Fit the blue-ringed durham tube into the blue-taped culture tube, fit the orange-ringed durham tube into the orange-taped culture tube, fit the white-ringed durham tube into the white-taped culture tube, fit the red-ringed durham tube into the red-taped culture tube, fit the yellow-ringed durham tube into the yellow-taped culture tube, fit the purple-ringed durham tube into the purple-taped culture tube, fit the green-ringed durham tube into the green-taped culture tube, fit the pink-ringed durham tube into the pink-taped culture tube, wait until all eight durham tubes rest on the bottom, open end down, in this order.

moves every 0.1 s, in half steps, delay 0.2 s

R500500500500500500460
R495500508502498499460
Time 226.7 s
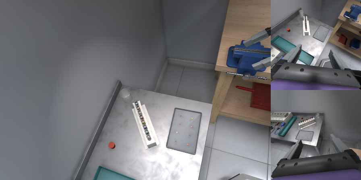C557 R567648360417555500499499600094e665671321 L498661249495567574600503504094e528584139

R485502518504498495460
R463514524512492486466
R434532523521484473500
R414552505530476464500
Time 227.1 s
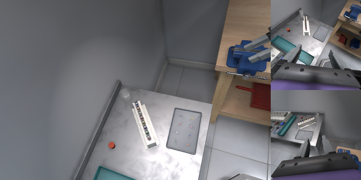C557 R566648361417557500498497600027e665670322 L498661249495567574600503504094e528584139

R405566477533470457500
R408576450532466455500
R412580431529466455500
R420580420528464458500
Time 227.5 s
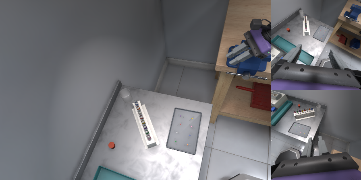C557 R552657362432573499482484597020e661659337 L498661249495567574600503505094e528584139

R424580415525464460500
R427582413520464460500
R429584412519464461500
R432586410515464463500
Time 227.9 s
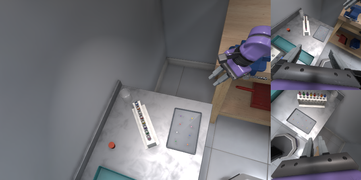C557 R537671349453588500457477587020e647644352 L498661249495567574600503505094e528584139

R436586408513464464500
R438588409509464464500
R441592409507464465500
R443598413505466469500e332478479
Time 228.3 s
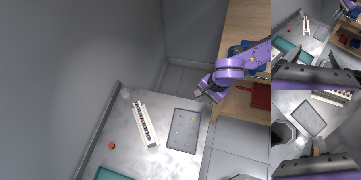C557 R525686334474597500435482574020e622630362 L498661249495567574600503505094e528584140

R447602415503468470500e337500465
R455600424502474476500e365518462
R466594439501480483500
R477580458499488491500
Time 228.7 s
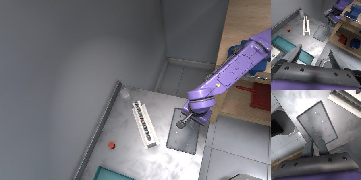C557 R515702319494600500419495559020e592624360 L498661249495567574600503505094e528584140

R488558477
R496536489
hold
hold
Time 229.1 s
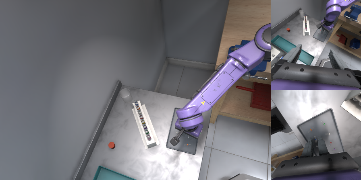C557 R511715312500600500415500553020e577628355 L498661249495567574600503505094e529584139

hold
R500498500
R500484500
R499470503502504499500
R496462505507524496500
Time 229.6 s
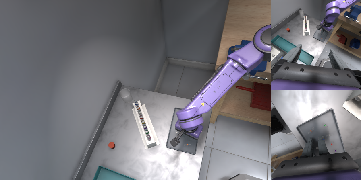C557 R511717312500600500415500553020e576629354 L498661249495567574600503505094e529584139

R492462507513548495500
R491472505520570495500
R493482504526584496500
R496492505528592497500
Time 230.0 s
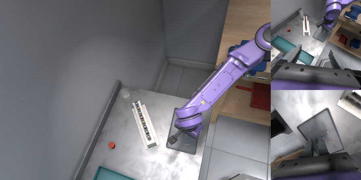C557 R511711313502600503422499563020e576626354 L498661249495567574600503505094e529584139

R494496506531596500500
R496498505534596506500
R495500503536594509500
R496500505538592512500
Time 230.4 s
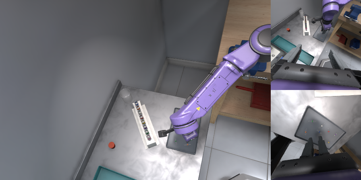C557 R510709314509598516464488593020e569625349 L498661249495567574600503505094e529584139

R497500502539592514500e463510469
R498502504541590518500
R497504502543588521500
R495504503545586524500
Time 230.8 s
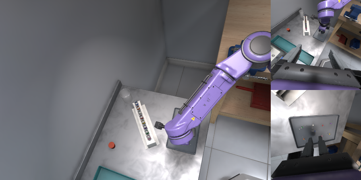C557 R509709314516594530519467592020e562625344 L498661249495567574600503505094e529584139

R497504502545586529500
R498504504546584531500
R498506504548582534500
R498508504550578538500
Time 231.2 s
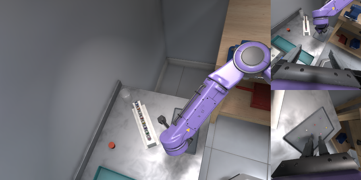C557 R508710315523587543566453559020e556627338 L498661249495567574600503505094e528584139

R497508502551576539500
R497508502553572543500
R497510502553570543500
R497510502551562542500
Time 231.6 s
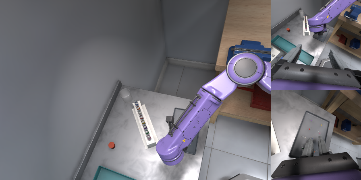C557 R508711316529578555592461506020e551630331 L498661249495567574600503505094e528584139

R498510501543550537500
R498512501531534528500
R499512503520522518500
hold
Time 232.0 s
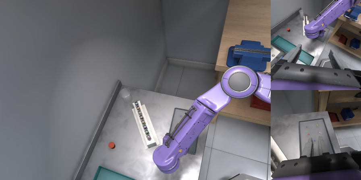C557 R507712316535568565592489462020e546634324 L498661249495567574600503505094e528584139

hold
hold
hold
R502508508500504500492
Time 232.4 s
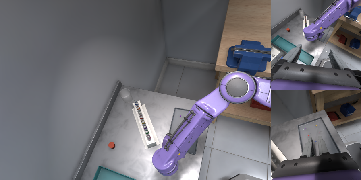C557 R507714316536564567588500453020e545636322 L498661249495567574600503505094e528584139

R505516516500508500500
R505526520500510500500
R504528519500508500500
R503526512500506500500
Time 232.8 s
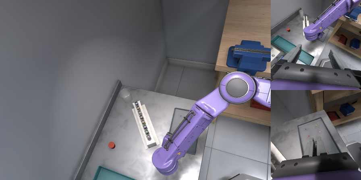C557 R507715317537564567587500451012e545637322 L498661249495567574600503505094e528584139

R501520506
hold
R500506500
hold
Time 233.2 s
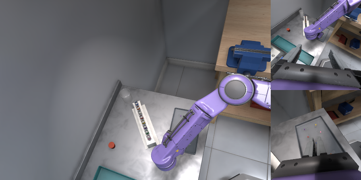C557 R508720320540564565585500447012e546640322 L498661249495567574600503505094e528584139

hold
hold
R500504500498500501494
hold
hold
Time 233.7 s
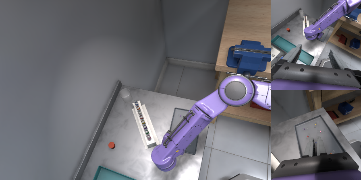C557 R508720320540564565585500447012e546640322 L498661249495567574600503505094e528584139

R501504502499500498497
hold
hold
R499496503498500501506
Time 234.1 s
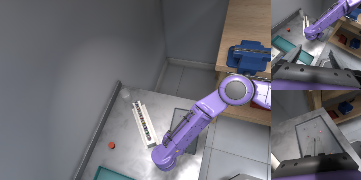C557 R508720320540565565585500447004e546640322 L498661249495567574600503505094e528584139

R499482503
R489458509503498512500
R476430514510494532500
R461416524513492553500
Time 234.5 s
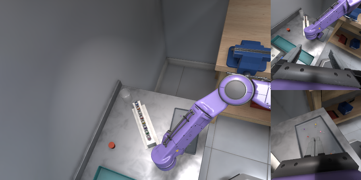C557 R508719320540565565585500447005e546640323 L498661249495567574600503505094e528584139

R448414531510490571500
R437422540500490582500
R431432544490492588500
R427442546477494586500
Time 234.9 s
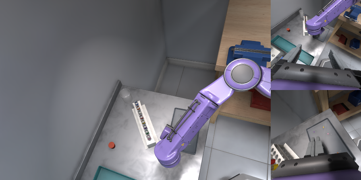C557 R502706323519569570584525452005e550631331 L498661248495567574600503504094e528584139

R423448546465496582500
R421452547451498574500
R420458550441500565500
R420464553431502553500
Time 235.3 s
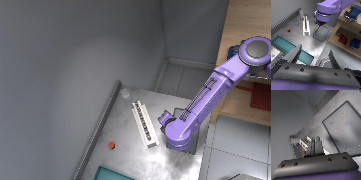C557 R490696331480576562564558449005e564630346 L498661249495567574600503504094e528584139

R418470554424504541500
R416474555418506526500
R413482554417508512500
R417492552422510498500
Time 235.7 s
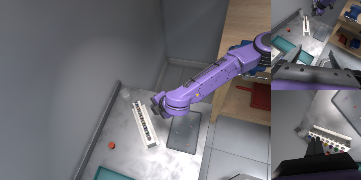C557 R476689340454583532543553427005e578638355 L498660249495567574600503505094e528584139

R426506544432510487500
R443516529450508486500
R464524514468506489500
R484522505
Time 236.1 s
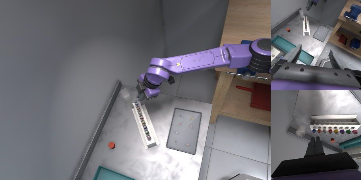C557 R462687349453588495537515408005e572641351 L498661249495567574600503505094e528584139

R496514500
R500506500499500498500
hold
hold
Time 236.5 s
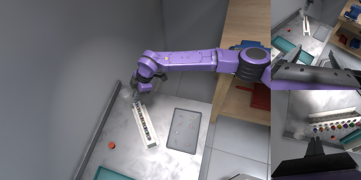C557 R457690351456589484535501406005e564642346 L498661249495567574600503505094e528584139

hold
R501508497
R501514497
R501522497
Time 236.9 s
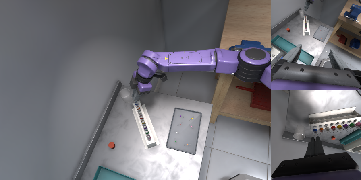C557 R457690351457589484535500406005e564642345 L498661249495567574600503505094e528584139

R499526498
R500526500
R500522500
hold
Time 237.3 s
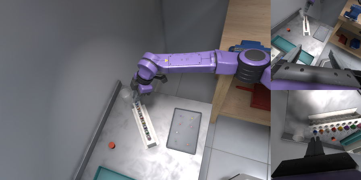C557 R457693351457589484535500406005e564644345 L498661249495567574600503505094e528584139

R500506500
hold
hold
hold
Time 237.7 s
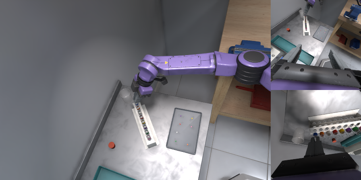C557 R457696351457589484535500406005e564645344 L498661249495567574600503505094e528584139

R500500500500500500515
hold
hold
hold
hold
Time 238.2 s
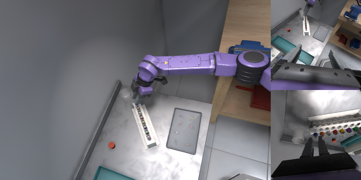C557 R457696351457589484535500406020e563645344 L498661249495567574600503505094e528584139

hold
hold
R507488496501494502500
R513478490506486506500
R529470478517466513500
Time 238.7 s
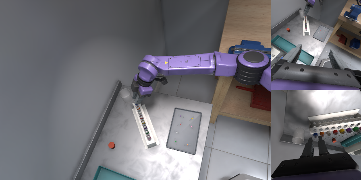C557 R457696351457589484535500406020e563645344 L498661249495567574600503505094e528584139

R543472467528446520500
R558478456539428526500
R567486448544420527500
R569492445550416529500
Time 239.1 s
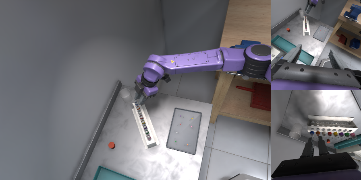C557 R462692347453587484554514417020e570644350 L498661249495567574600502504094e528584139

R571498444552416529500e584502536
R571504444554418528500e580504529
R571506444557420529500
R571508444559420528500
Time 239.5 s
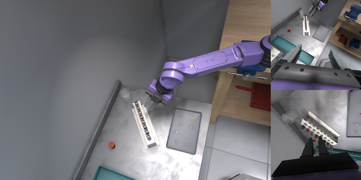C557 R474691338446583486580545460020e585644358 L498661249495567574600502504094e528584139

R571512444560422527500
R571518444562424526500
R570520442564426525500
R570522442565428524500
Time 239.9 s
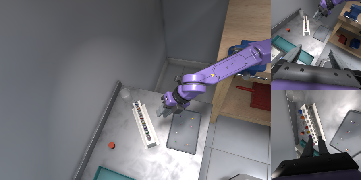C557 R486692328439578488576562518020e598643361 L498661249495567574600502504094e528584139

R568524443567430523500
R569530445567430523500
R568536446570432523500
R567544448572434522500
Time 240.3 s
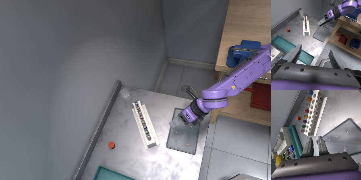C557 R498696318433573491548553570020e607642363 L498661249495567574600503504094e528584139

R564552450571438521500
R555558456563448516500
R544562464552458513500
R528554476533474508500
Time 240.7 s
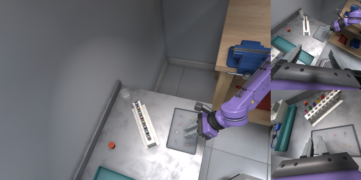C557 R509704309427568494510519598020e613642362 L498661249495567574600503504094e528584139

R515544486
R506526494
hold
R500504500
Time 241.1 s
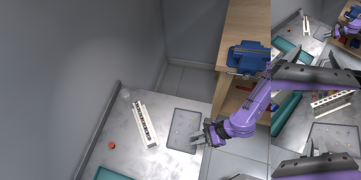C557 R514713305424565496494500600020e612646362 L498661249495567574600503505094e528584139

hold
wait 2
R492506498e493512497
R483514494
R479522492
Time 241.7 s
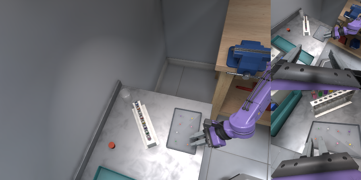C557 R514714305424565496495500600020e612647362 L498661249495567574600503505094e528584139

R481526495
R486522497
R495518499
R499510498
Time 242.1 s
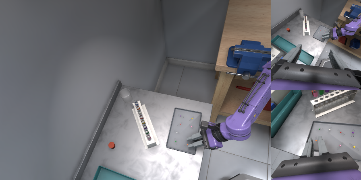C557 R511717304424565495494501600020e608650361 L498661249495567574600503505094e528584139

hold
R501502502
hold
hold
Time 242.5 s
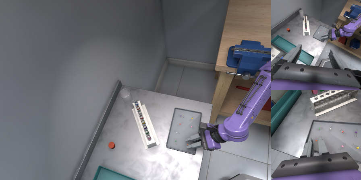C557 R510719304424565496495501600020e607651361 L498661249495567574600503505094e528584139

R500500500500500500486
hold
hold
hold
R498492501500500500497
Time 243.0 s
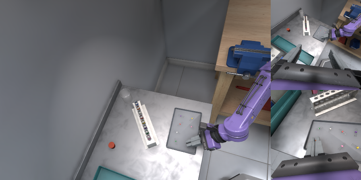C557 R510720304424565495495501600005e607651361 L498661249495567574600503505094e528584139

R497476502
R489454509488508500500
R476432519468524498506
R464420529447538497500
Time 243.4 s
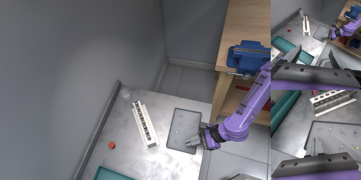C557 R510718304424565496495501600004e607650361 L498661249495567574600503505094e528584139

R452420540431550494500
R446430546424554494500
R441438549419558493500
R439448550419558493500
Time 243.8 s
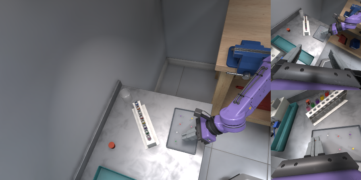C557 R505706309424565493513526596005e610645362 L498661249495567574600503505094e528584139

R439454550418558491500
R439460550418558488500
R437462551417558486500e480508498
R437466551416556485500
